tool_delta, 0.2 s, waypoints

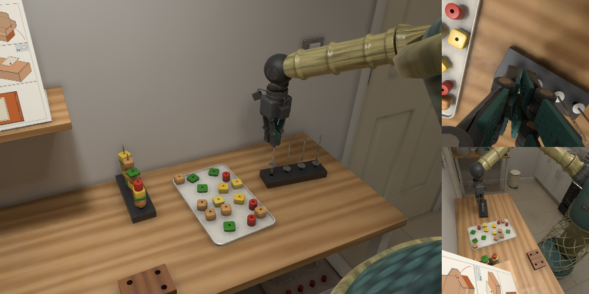R 168 653 1037, -1 100 0, 86 0 50, 4. Base. Camera 814, 0 55 83, 100 -1 0

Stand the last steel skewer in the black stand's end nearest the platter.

R500499503500500500496 B500500500
